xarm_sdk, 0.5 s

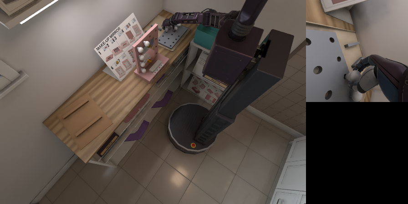R 580 -460 857, 7 -42 -90, 98 18 0, 27, tips 13 20 104, 20 59 105, 6 60 105, -8 33 50, -18 33 46. Base. Camera 74 592 1817, 24 -36 -90, -87 -50 -4
arm.set_servo_cartesian([579.9, -460.3, 856.7, -179.8, 25.3, 100.3])
arm.set_gripper_position(285)
arm.move_thumb(12.9, 19.5, 104.2)
arm.move_index(20.2, 58.5, 105.3)
arm.move_middle(5.7, 59.8, 105.1)
arm.move_ring(-8.0, 33.4, 50.3)
arm.move_little(-17.9, 33.5, 45.5)
base.move(0.0, 0.0, 0.0)

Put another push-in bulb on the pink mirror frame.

arm.set_servo_cartesian([579.7, -460.6, 867.5, -179.8, 25.3, 100.3])
arm.set_gripper_position(127)
arm.move_thumb(14.6, 39.2, 98.7)
arm.move_index(18.8, 48.5, 102.9)
arm.move_middle(5.4, 49.4, 101.8)
arm.move_ring(-8.0, 33.9, 48.3)
arm.move_little(-18.0, 35.2, 42.7)
